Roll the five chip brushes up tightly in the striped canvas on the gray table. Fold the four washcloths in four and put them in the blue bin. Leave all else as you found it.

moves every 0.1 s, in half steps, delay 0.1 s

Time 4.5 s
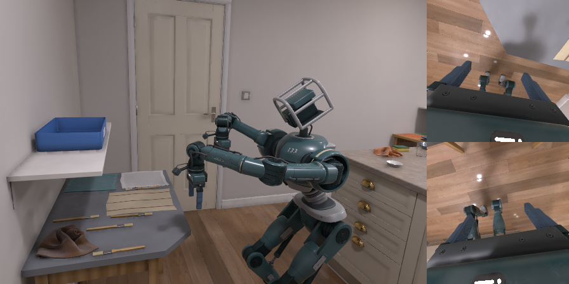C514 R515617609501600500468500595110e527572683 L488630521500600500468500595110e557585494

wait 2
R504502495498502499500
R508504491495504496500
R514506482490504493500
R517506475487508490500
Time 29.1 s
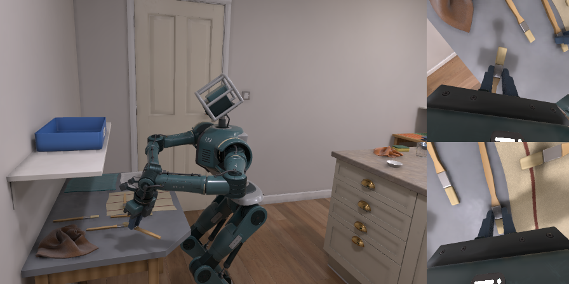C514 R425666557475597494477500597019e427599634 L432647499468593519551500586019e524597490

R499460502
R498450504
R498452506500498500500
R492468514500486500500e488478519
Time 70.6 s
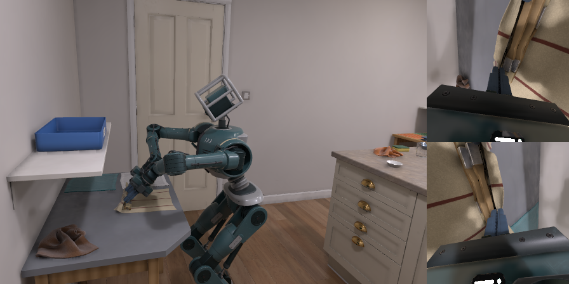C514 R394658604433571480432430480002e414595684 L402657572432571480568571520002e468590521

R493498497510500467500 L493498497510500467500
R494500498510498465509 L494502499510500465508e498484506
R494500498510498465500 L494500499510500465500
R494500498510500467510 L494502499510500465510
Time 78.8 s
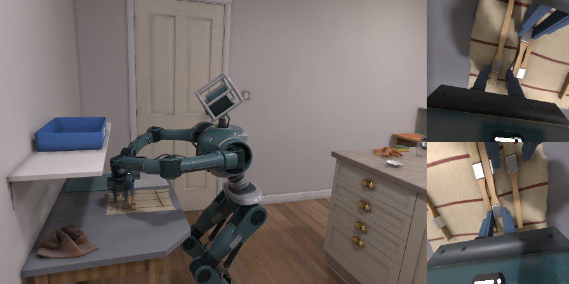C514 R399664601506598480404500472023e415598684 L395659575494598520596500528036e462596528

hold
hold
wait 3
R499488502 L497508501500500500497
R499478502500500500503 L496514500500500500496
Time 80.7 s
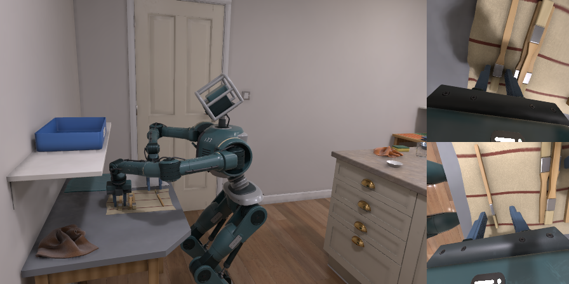C514 R432658610508598480408499460050e416595695 L394665575494598520596500529030e462599529

R509524504 L500500500500500500495
R509524504 L500500500500500500495
R513516505 L500500500500500500495
R515506506 L500500500500500500495
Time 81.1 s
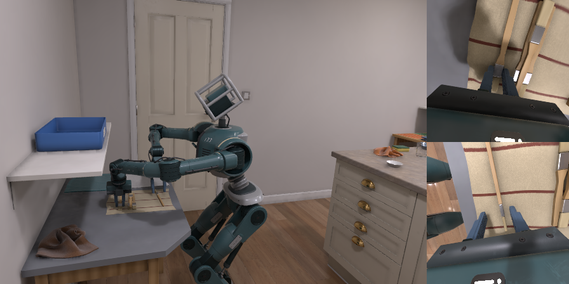C514 R436663611508598480409500459050e416597695 L394665575494598519596500529020e462599529

R517500507
R515500506
R504500502
R491500496
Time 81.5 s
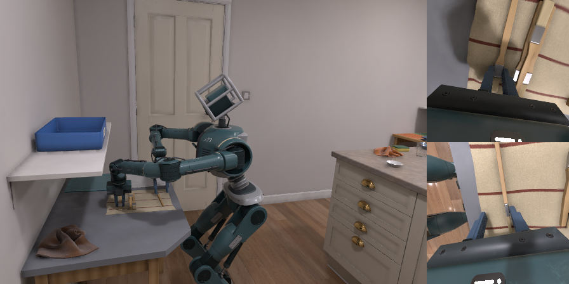C514 R439663613508598480409500459050e417598696 L394665575494598519596500529019e462599529

hold
R496500498
hold
hold
R504502502500510500500
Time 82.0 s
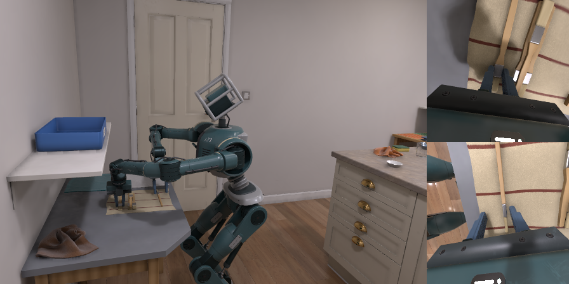C514 R438663612508598481409500459050e417598696 L394665576494598519596500529019e462599529

R508504501500520500500
R510502502e500494496
R509498504
R509494504500502500500
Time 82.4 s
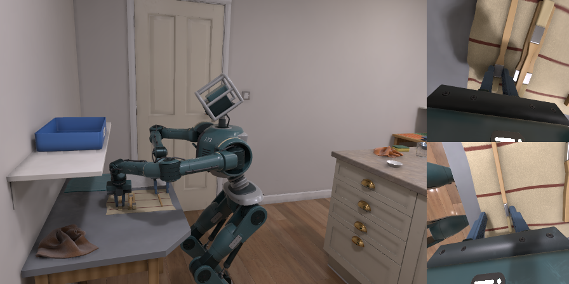C514 R439664612507598480405500468050e417598696 L394665575494598519596500529019e462599529

R510494502
R510494502
R508494501501498498497
R498496499501498498497
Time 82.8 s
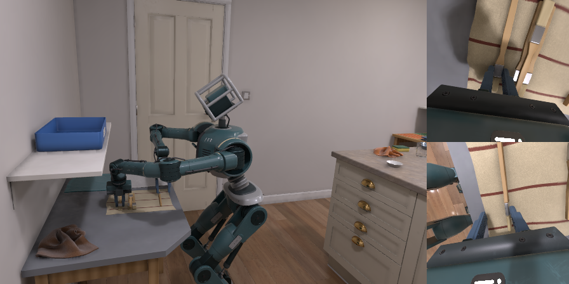C514 R441663613506598480405500469050e417597696 L394665575494598519596500529019e462600529

R486498496500500500500
R480500496
R481500494
R489500495
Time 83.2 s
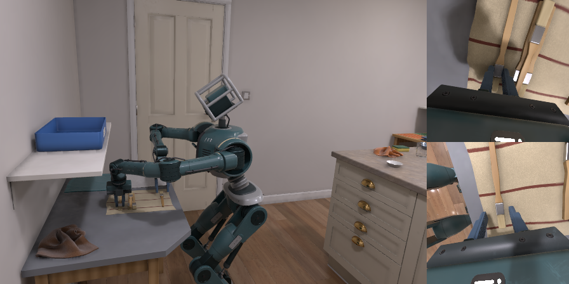C514 R439662613507598480405500468047e417596696 L394665575494598519596500529019e462600529

R496500498
hold
hold
R501504498500506500495 L500488500
R503510497500510500500 L500476500
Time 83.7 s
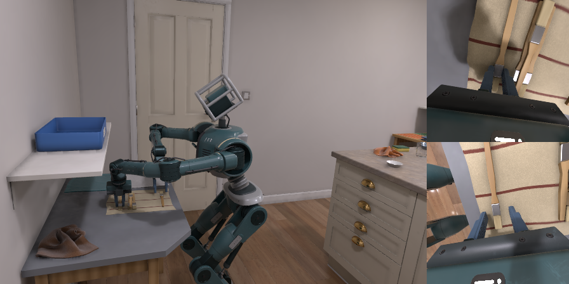C514 R437662612507598480405500468047e417596696 L394665575494598519596500529019e462600529

R504512495500512500500 L500470500
R504512495500512500500 L506472502e502480494
R503508497500508500500 L522482505e510482482
R501506498500504500495 L538494508e518488473
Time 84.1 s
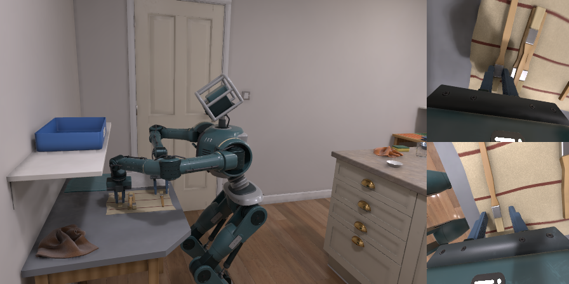C514 R438664611505598480403500476044e416598694 L394659576494598520596500529019e462596529

R500504500500502500495 L548500510e519490471
R500506500500500500495 L548500510
R500504500500500500495 L548500510
R500504500500500500495 L545502511
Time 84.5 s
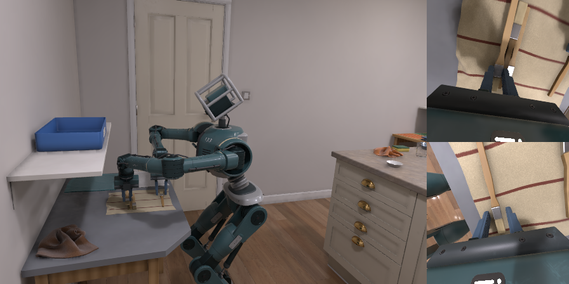C514 R438665611505598480403500478034e416598694 L404658578494598519596500529019e466594523

R500502500500500500495 L530504506
R500502500500500500495 L510508502
R500500500500500500495 L500510500
R500500500500500500495 L499510502
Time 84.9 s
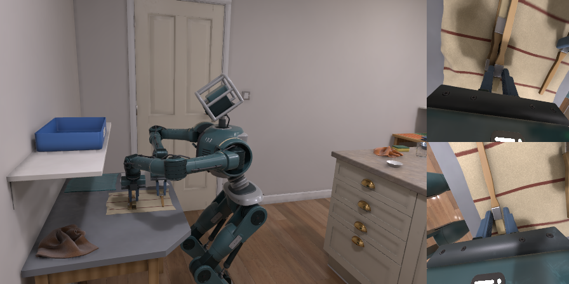C514 R438666611505598480402500478024e416599694 L410659579494598520596500529019e468594520

R500500500500500500495
R498500499500500500495
hold
R500500500
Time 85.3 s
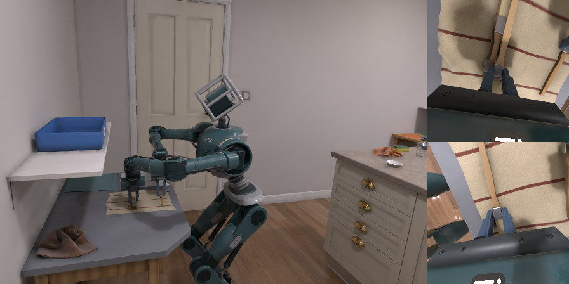C514 R438666611505598480403500478019e416599694 L410661579494598520596500529019e468595520

hold
hold
L501500498500502500500
L503500499500504500510
L502500501500502500508
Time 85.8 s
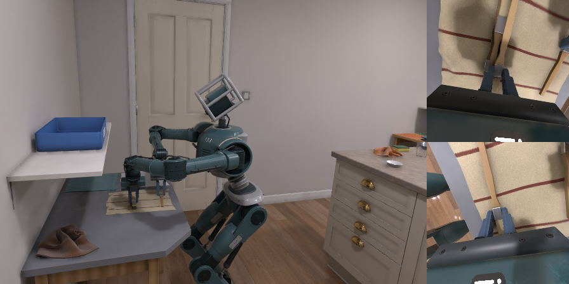C514 R438666611505598480402500478019e416599694 L410660579494598520596500528020e468595520

hold
hold
hold
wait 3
R498488499 L501488498500500500503
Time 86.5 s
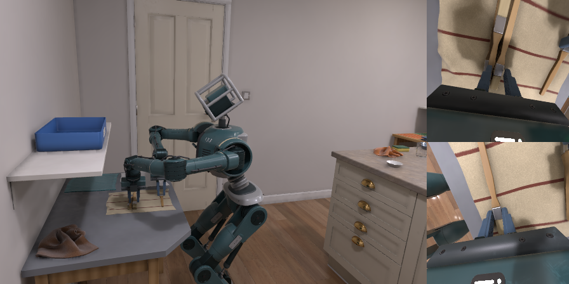C514 R438666611505598480403500478019e416599694 L410660579495598520596500527027e468595520

R497476501 L502476494500500500505
R497468501 L503470493
R494470498 L501474494
R484480496500498500500 L494484489500488500500
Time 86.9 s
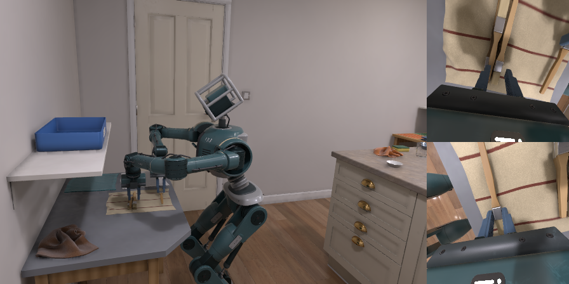C514 R438661611505598480402500478019e416597695 L411656578494598520596500527032e469593519

R475492494 L489494480500476500500
R471496492500498500500 L488500477498470499500e508492492
R469496491 L488500477498468499500e503486497
R469496491500498500500 L488498477498468499500
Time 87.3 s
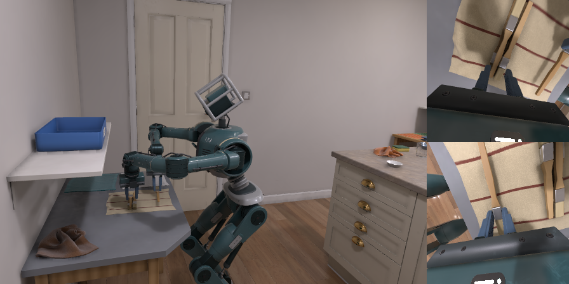C514 R433659610505598480403500476019e416595695 L409654574492598518590500543032e470592518

R469496491500496500500 L489498476500470500500
R471496492 L487500475500470500500
R471498492499498502500 L486500477498470499500
R468498493499498502500e499492497 L488500477498470499500
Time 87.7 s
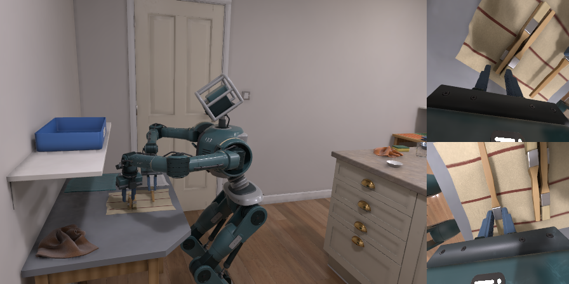C514 R426658608506598480403501475019e416595694 L406654569488598515578500563032e471590516

R468496493 L488498477498470499500
R469496491500498500500 L489500476498470499500
R471498492 L488500477499470497500
R469496491500498500500 L488498477500468500500
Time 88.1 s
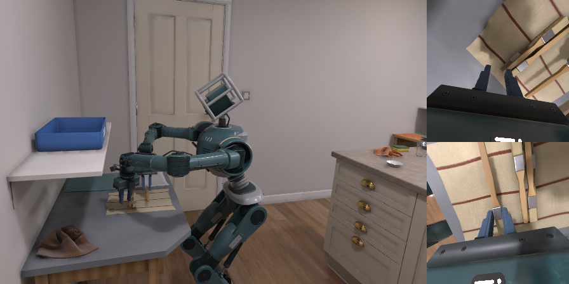C514 R419658606506598480404500473019e416594693 L403654564486598511562500579032e471589516

R471496492 L489498480500468500500
R476498494500498500500 L487502484498470499500
R481500494 L484504491499472497500
R483502495 L484504496501470498500
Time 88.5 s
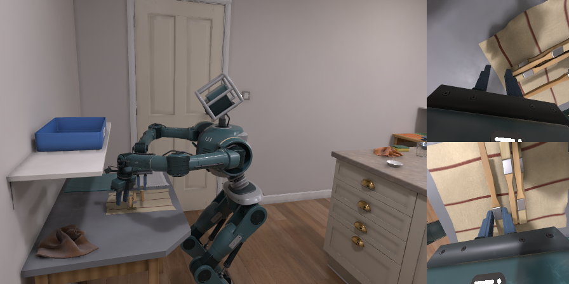C514 R414657605506598480404500472019e415595691 L401654560484599507542500591032e471589516

R484502496 L484504496500470500500
R484502496 L484504496498470499500
R483502495 L484506496499470497500e488494517
R483502495 L483506495501470498500
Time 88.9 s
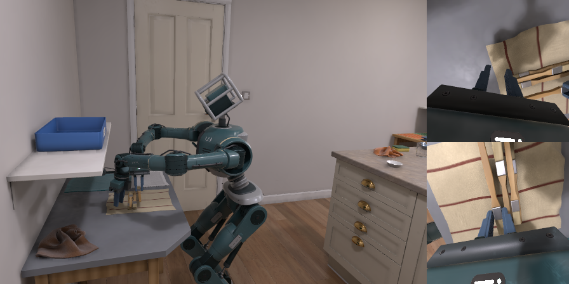C514 R410658604506598480404500472019e415595690 L397655559485599503521500598032e469589519

R484502496e498498495 L483502493500470500500
R485500494e500492496 L485502494500470500500
R484502496 L484504496500470500500
R483502495 L484506496499470497500
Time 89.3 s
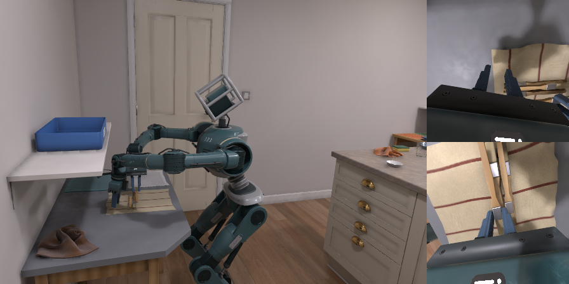C514 R407658603506598480404500472019e415595688 L394656558485599500498500600032e467588522

R483502495 L484504496499472497497
R483502495 L485504494500470500497
R484502496 L487506495500472500500
L493504497500482500500
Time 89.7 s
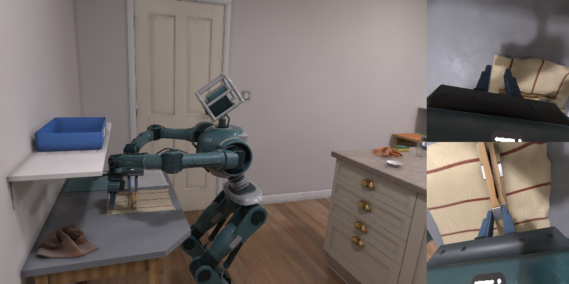C514 R403658602506598480404500472019e415596686 L390657557486599497476500597029e464589526

hold
R500500500 L499498502500500500500
hold
hold
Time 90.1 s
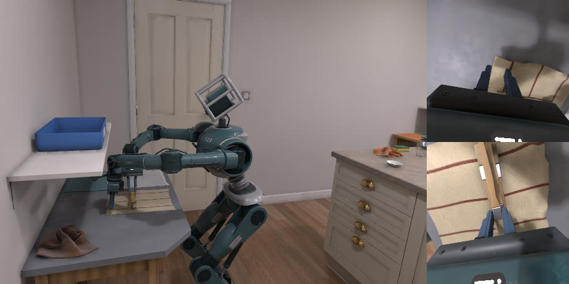C514 R402659601506598480404500472019e415596686 L390657557486599496471500596029e463590527

hold
R500506500
R500512500
R500514500
R500512500
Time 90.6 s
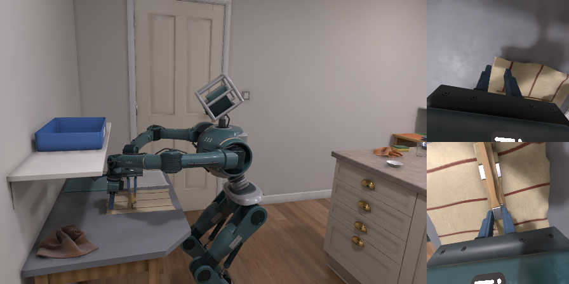C514 R402660602506598480404500472019e415597686 L390657557487599496472500596029e463590527

R500508500
hold
hold
hold
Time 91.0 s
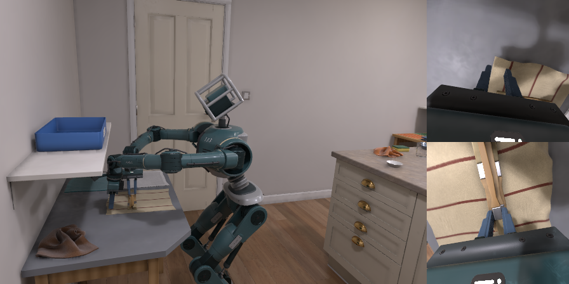C514 R402662601506598480404500472019e415598686 L390657557487599496472500596029e463590527

R501500498
R501502498500500500510
R501502498500500500508
hold
hold
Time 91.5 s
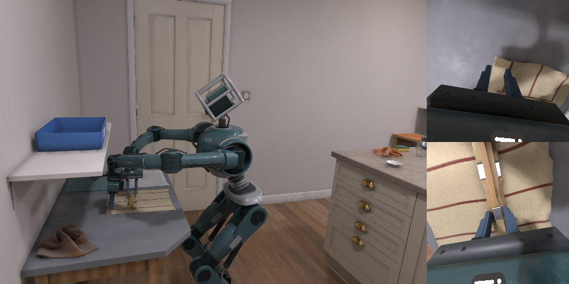C514 R403662601506598480404500472027e415598685 L390657557487599496472500596029e463590527

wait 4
R498488504
R499478506
R499472508
R497474507 L500500500500502500500
R488484508502500501500 L498502499501512498500
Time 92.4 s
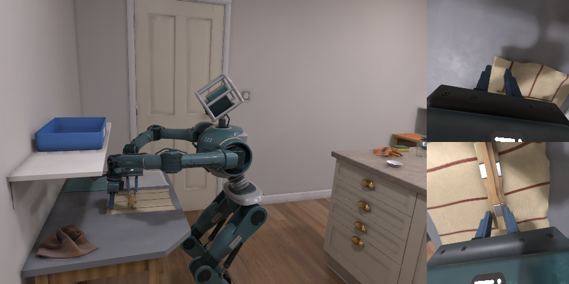C514 R402658602506598480404500472027e415596687 L390657557487599496472500596029e463590527

R482496507504500502500 L498502499499524497500
R475502507504500502500 L500502500499532497500
R475502509504500502500 L500500500499532497500
R476502510504500502500 L498502499499530497500
